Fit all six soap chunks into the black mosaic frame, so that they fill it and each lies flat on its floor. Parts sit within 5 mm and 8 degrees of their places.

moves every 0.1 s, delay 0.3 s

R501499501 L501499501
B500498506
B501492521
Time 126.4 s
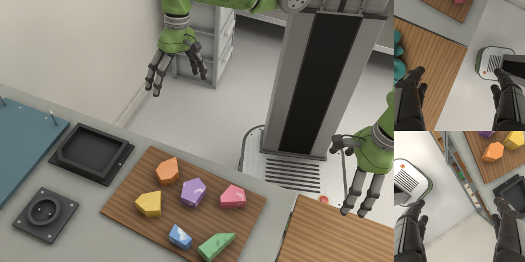C552 R486682434496596474420481443126t518426647i518574647m482574647r482426647e559643475 L579682359484599502507499600126t518574647i518426647m482426647r482574647e626651418

B502486539
B502481551
B503479555
B503481551
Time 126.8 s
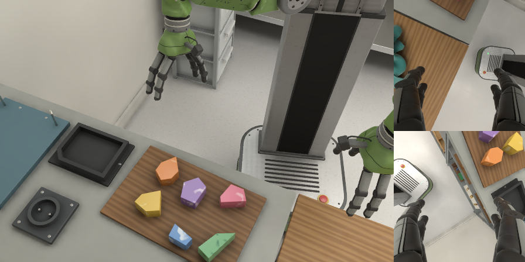C552 R487682429497596474422481440126t518426647i518574647m482574647r482426647e557643474 L582682358484599501503499600126t518574647i518426647m482426647r482574647e626651418

B502487537
B500494518
hold
hold
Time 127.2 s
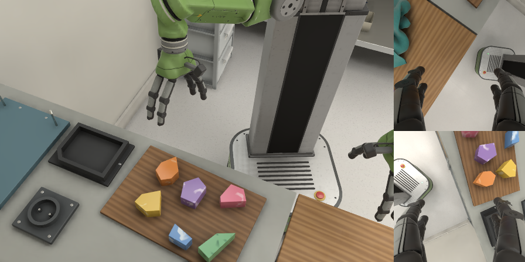C552 R487683411502597474432482429126t518426647i518574647m482574647r482426647e551643467 L593682356484599499487499599126t518574647i518426647m482426647r482574647e628651423

hold
hold
hold
hold
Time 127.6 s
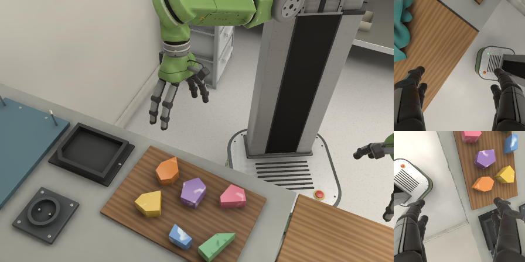C552 R489682410502596474434481428126t518426647i518574647m482574647r482426647e550642466 L595682356484599499485499599126t518574647i518426647m482426647r482574647e628651424

hold
hold
hold
hold
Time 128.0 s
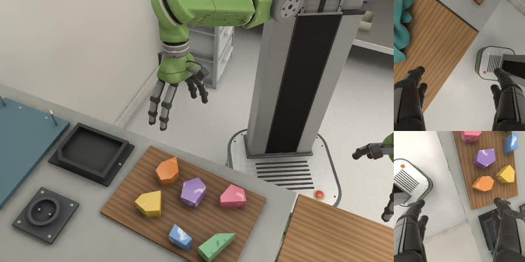C552 R488682410502597474434482428126t518426647i518574647m482574647r482426647e550643466 L594682356484599499485499599126t518574647i518426647m482426647r482574647e628651424

Re498504499
Re497509498 Le500500499
R500500499t500504500i500496500m500496500r500504500
R500500496501500502500t500510500i500490500m500490500r500510500
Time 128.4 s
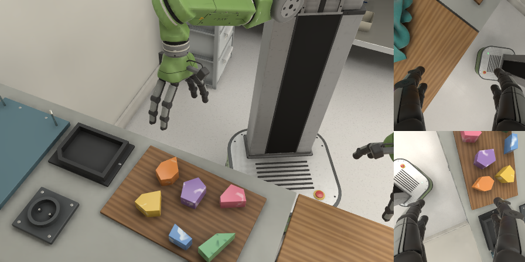C552 R489682410502597474434482428126t518426647i518574647m482574647r482426647e550643466 L595682356484599499485499599126t518574647i518426647m482426647r482574647e628651424

R501501487503500505500t500512500i500489500m500489500r500511500
R501502472503500507500t500510500i500489500m500489500r500511500
R500503456501500509500t500507500i500489500m500489500r500511500
R501505444497500511500t500505500i500489500m500489500r500511500
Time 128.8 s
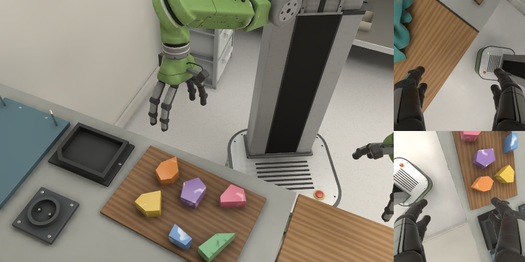C552 R488683408500597475434481427117t518434647i518566647m482566647r482434647e549645465 L595682356484599499485499599126t518574647i518426647m482426647r482574647e628651424

R502505436494499511500t500505500i500489500m500489500r500511500
R503505435492498509500t500506500i500489500m500489500r500511500
R504506437493498504500t500507500i500489500m500489500r500511500
R505508439499498499500t500508500i500489500m500489500r500511500
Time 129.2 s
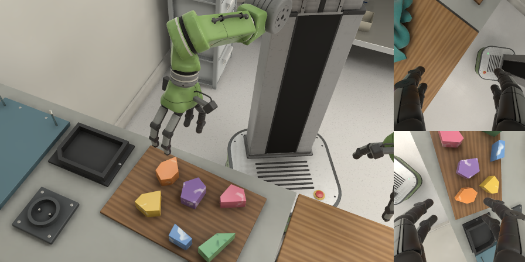C552 R488685387486596476437472427093t518443647i518553647m482553647r482447647e543648461 L595682356484599499485499599126t518574647i518426647m482426647r482574647e628651424

R505509442506498495500t500509500i500495500m500495500r500505500
R503510444511498492500t500509500i500495500m500495500r500505500
R501510448514498491500t500509500i500496500m500496500r500504500e473473430 Le500499499
R501509460515499492500t500499499i500497499m500497499r500503499
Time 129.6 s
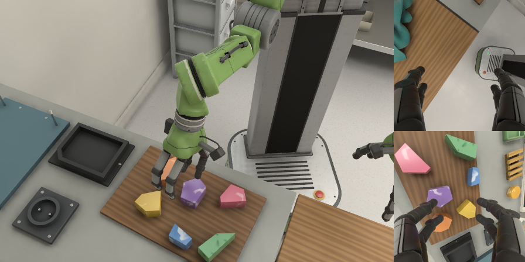C552 R489688359484595473440469426071t518452647i518540647m482540647r482460647e535649446 L595682356484599499485499599126t518574647i518426647m482426647r482574647e628651424

R501506474513499494500t500507499i500484497m500484497r500516497
R501503489508499496500t500503500i500499500m500499500r500501500
R501501498504500498500t500508499i500492499m500492499r500508499
R501501502t500501500i500507501m500507501r500493501
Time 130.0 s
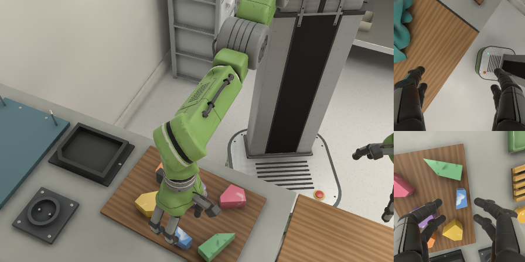C552 R489694339497600494439493421060t518459647i518535647m482535647r482465647e524637417 L594683356484599499485499599126t518574647i518426647m482426647r482574647e628651424

hold
hold
hold
hold
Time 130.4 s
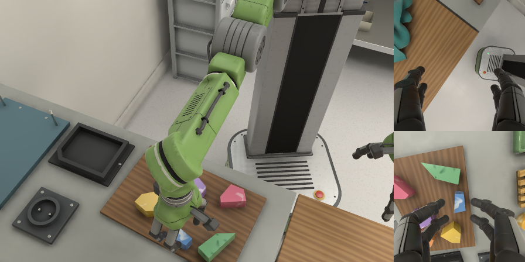C552 R489695338500600500439500420049t518466646i518531646m482531646r482469646e521631409 L595682356484599499485499599126t518574647i518426647m482426647r482574647e628651424

hold
hold
hold
hold
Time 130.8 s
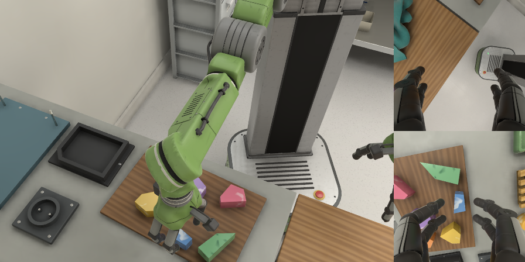C552 R489695338500600500439500420054t518465646i518535647m482535647r482465647e521632409 L595683356484599499485499599126t518574647i518426647m482426647r482574647e628651424

hold
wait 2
R502498502
hold
hold
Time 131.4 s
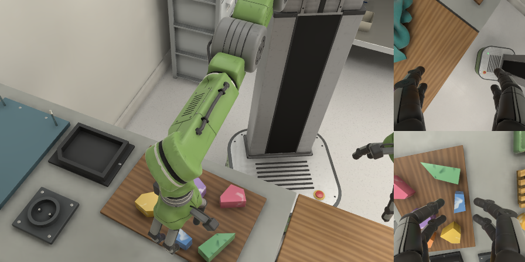C552 R489695338500600500439500420054t518465646i518535647m482535647r482465647e521632409 L595682356484599499485499599126t518574647i518426647m482426647r482574647e628651424

hold
R501504501t500503500i500497500m500497500r500503500
R501511501t500505500i500495500m500495500r500505500
R501515502500499500500
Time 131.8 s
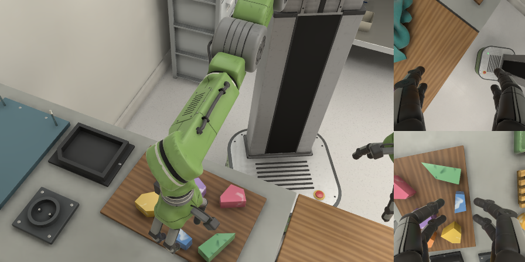C552 R489695338500600500439500420054t518465646i518535647m482535647r482465647e521632409 L595682356484599499485499599126t518574647i518426647m482426647r482574647e628651424

R500516501t500505500i500495500m500495500r500505500
R500512501t500505500i500495500m500495500r500505500
R501506502t500505500i500495500m500495500r500505500
R501502502t500505500i500495500m500495500r500505500
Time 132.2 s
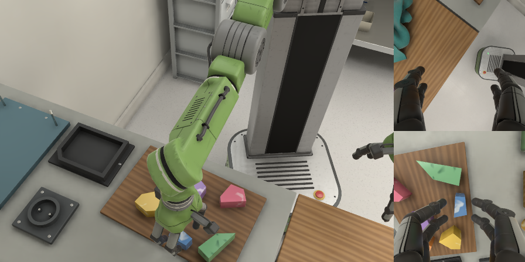C552 R489701338500600500440500420044t518470646i518531647m482531647r482470647e521633409 L595682356484599499485499599126t518574647i518426647m482426647r482574647e628651424

Rt500504500i500495500m500495500r500505500
Rt500504500i500495500m500495500r500505500
Rt500504500i500495500m500495500r500505500
Rt500504500i500495500m500495500r500505500
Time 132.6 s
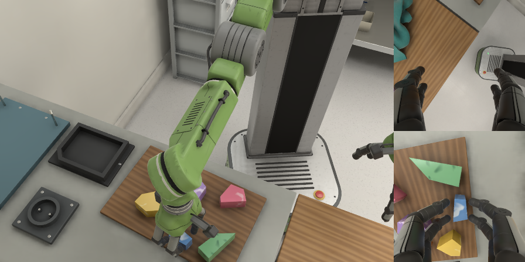C552 R489703338500600500440500420033t518476646i518525647m482525647r482475647e521634409 L595682356484599499485499599126t518574647i518426647m482426647r482574647e628651424

Rt500504500i500495500m500499500r500501500
Rt500504500i500495500m500500499
Rt500504501i500499500
Rt500501500i500497499m500496499r500504499
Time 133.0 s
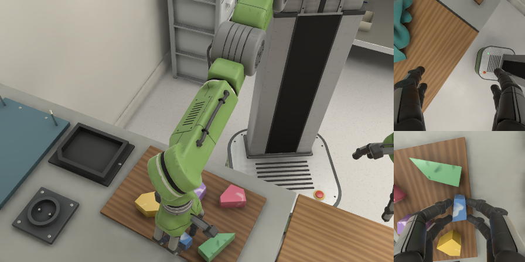C552 R489703338500600500440500420022t518481646i518519647m482522647r482478647e521634409 L595682356484599499485499599126t518574647i518426647m482426647r482574647e628651424

Rt500506497i500489496m500488497r500512496
R501494501t500510495i500482493m500482494r500518494
R501487501t500512494i500481492m500481493r500520492
R501478502499500500500r500519493
R500471503497499501500t500511496
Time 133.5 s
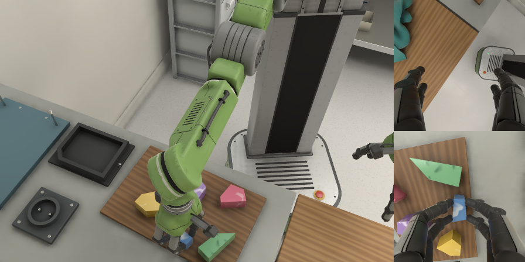C552 R489703338500600500440500420017t518483646i518517646m482520646r482479647e521634409 L595682356484599499485499599126t518574647i518426647m482426647r482574647e628651424

R493469510493494504500t500511496
R486471519489487507500
R475477532487478512500
R464484542487471516500
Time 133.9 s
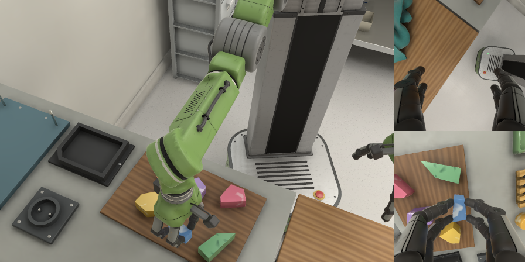C552 R488693338498600496442496419017t518484646i518517646m482520646r482480646e521633411 L595683356484599499485499599126t518574647i518426647m482426647r482574647e628651424

R458492548492467520500
R454498550498465522500
R453500551505465521500
R453500550510466519500
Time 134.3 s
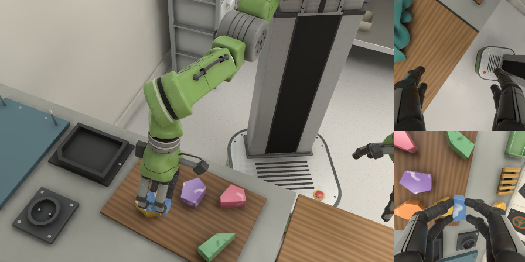C552 R476685353484595474476471407017t518484646i518517646m482520646r482480646e525643429 L595682356484599499485499599126t518574647i518426647m482426647r482574647e628651424

R453500549514466517500
R453501550517466514500
R452503550520466508500e473499498 Le500499500
R452507550523466501500
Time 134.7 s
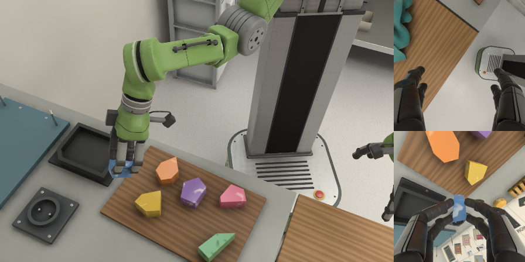C552 R452684377471591471541485410017t518484646i518517646m482520646r482480646e525651445 L595682356484599499485499599126t518574647i518426647m482426647r482574647e628651424

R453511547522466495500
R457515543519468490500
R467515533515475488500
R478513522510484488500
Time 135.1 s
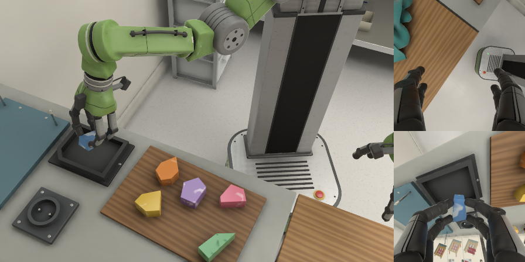C552 R432688398480597487581509442017t518484646i518517646m482520646r482480646e510647443 L595682356484599499485499599126t518574647i518426647m482426647r482574647e628651424

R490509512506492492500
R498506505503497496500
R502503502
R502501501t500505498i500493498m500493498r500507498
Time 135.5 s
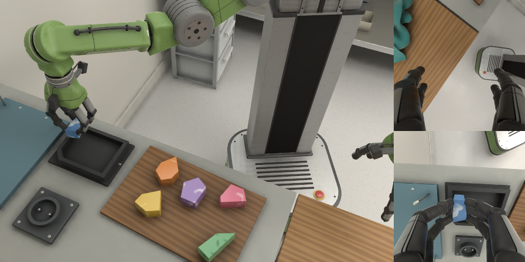C552 R422695409499600499594500467010t518486645i518513645m482516645r482484645e493638440 L594682356484599499485499599126t518574647i518426647m482426647r482574647e628651424

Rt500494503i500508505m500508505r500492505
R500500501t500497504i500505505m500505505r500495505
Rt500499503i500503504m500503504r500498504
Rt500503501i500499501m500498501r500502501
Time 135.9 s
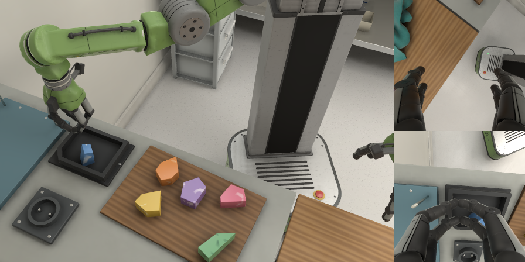C552 R422696409501600500595500468000t518492643i518504642m482506642r482494642e493638440 L595682356484599499485499599126t518574647i518426647m482426647r482574647e628651424

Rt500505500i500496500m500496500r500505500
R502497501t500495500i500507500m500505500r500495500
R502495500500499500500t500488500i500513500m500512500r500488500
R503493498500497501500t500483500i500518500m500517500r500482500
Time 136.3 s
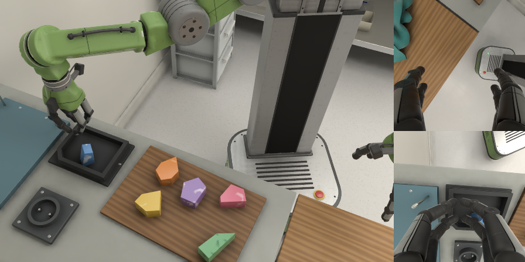C552 R422696409500600500595500467001t518491647i518508646m482510646r482491647e493638440 L594682356484599499485499599126t518574647i518426647m482426647r482574647e628651424

R506492494501493502500t500488500
R510493489503488504500
R513494482504483506500
R516497479504479506500
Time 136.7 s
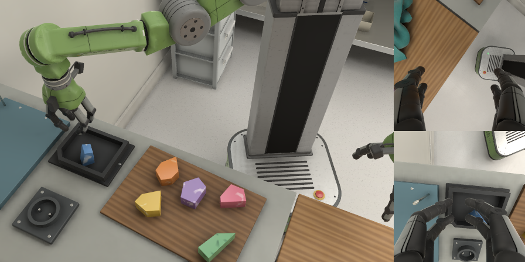C552 R422694408499600500596501471028t518477647i518521646m482522646r482479647e493638440 L595682356484599499485499599126t518574647i518426647m482426647r482574647e628651424

R518498477504477507500i500501500
R518499476505476508500
R517500478505477507500
R515501481504480506500
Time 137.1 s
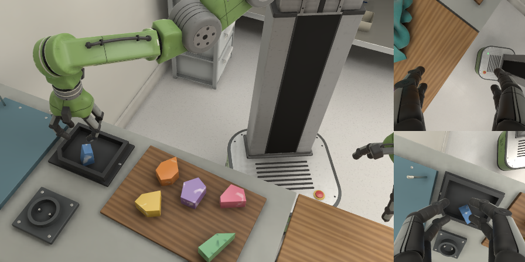C552 R428692400490599505599510498036t518474647i518526646m482526646r482473647e499641436 L595682356484599499485499599126t518574647i518426647m482426647r482574647e628651424

R512501486503485505500
R508501491502490503500
R504500496
hold
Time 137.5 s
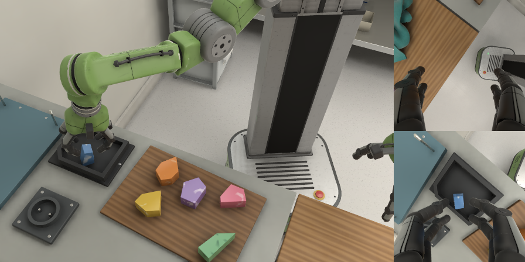C552 R434693391478597507593519531037t518474647i518526646m482526646r482473647e507645433 L595682356484599499485499599126t518574647i518426647m482426647r482574647e628651424

R501499501499500500500
hold
R501498501
hold
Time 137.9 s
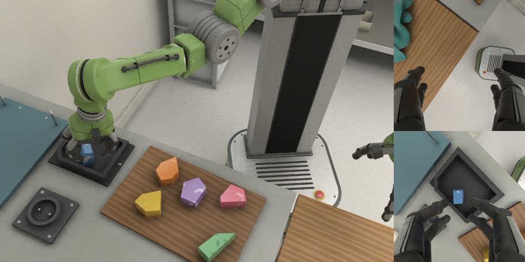C552 R435693389476597507591520537037t518474647i518526646m482526646r482473647e509647433 L595682356484599499485499599126t518574647i518426647m482426647r482574647e628651424

hold
R498505501t500502500i500499500m500499500r500502500
R496512501t500505500i500496500m500496500r500505500
R495516502t500505500
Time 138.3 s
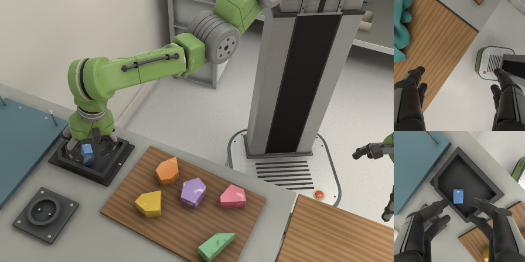C552 R435693389476597506591520537037t518474647i518526646m482526646r482473647e509647433 L595682356484599499485499599126t518574647i518426647m482426647r482574647e628651424

R496516502t500505500i500496500m500496500r500505500
R498512502t500505500i500496500m500496500r500505500
R499506502t500505500i500496500m500496500r500505500
R501502501t500505500i500496500m500496500r500505500
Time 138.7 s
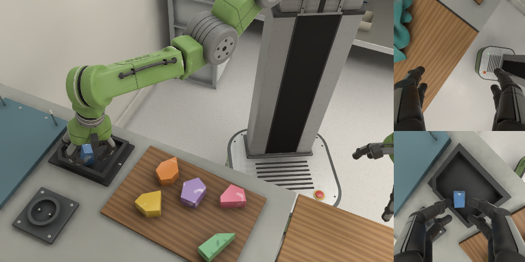C552 R433699389477597506591520537029t518479647i518523646m482523646r482478647e508647433 L595682356484599499485499599126t518574647i518426647m482426647r482574647e628651424

Rt500505500i500496500m500496500r500505500
Rt500500499i500501500m500496500r500505500
Rt500499499m500496500r500505500
Rm500496500r500505500
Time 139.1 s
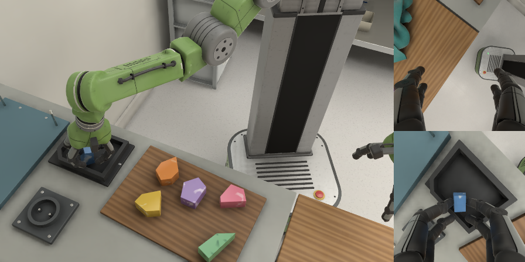C552 R432702389476597506591520537020t518483647i518520647m482519646r482483647e508648433 L595682356484599499485499599126t518574647i518426647m482426647r482574647e628651424

Rm500496500r500505500
Rm500496500r500505500
Rm500496500r500505500
Rm500496500r500505500
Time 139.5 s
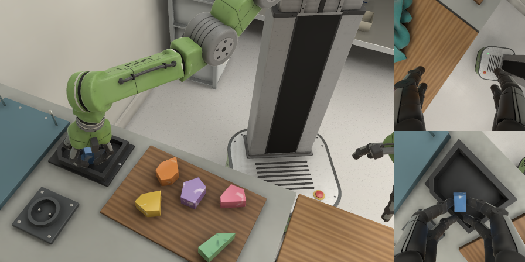C552 R432702389476597506591520537022t518483646i518521647m482514646r482489647e508648433 L595682356484599499485499599126t518574647i518426647m482426647r482574647e628651424

Rm500495500
Rm500495500
Rm500495500
Rt500504499i500493498m500493497r500508496
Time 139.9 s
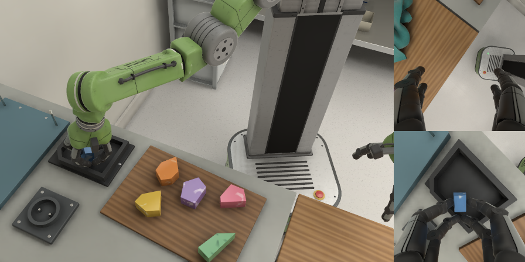C552 R432702389476597506591520537022t518483646i518521647m482509647r482495647e508648433 L595682356484599499485499599126t518574647i518426647m482426647r482574647e628651424

Rt500510497i500485495m500486493r500516492
Rt500515494i500478491m500480488r500523487
Rt500518492i500474489m500475485r500528484
Ri500474488m500475485r500528483
R501498502498501500500t500518492m500474485
R501496503496502500500r500528483
R500495503494504499500
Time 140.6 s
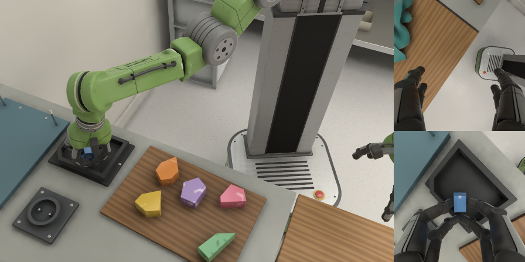C552 R432702389476597506591520537017t518485646i518518646m482506646r482496646e508648433 L595682356484599499485499599126t518574647i518426647m482426647r482574647e628651424

R500495504492506498500
R500495506490507497500
R499494506488508497500
R499495506487508496500
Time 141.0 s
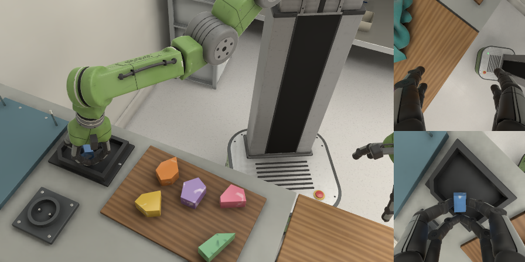C552 R432701389477597502592521532017t518485646i518518646m482506646r482496646e508648435 L595682356484599499485499599126t518574647i518426647m482426647r482574647e628651424

R500496506487509496500
R500497506487509496500
R499497505487509496500
R499497505486509497500
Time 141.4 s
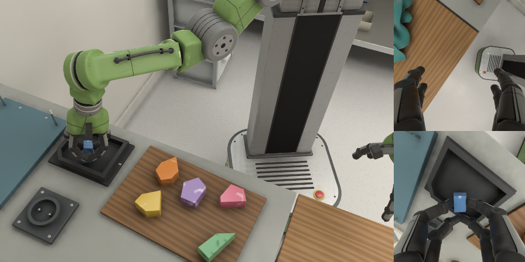C552 R432699391481597488596521518017t518485646i518518646m482506646r482496646e509649440 L595682356484599499485499599126t518574647i518426647m482426647r482574647e628651424

R499497506486509497500
R500498506487509496500
R500497505487509496500
R500498505487509497500
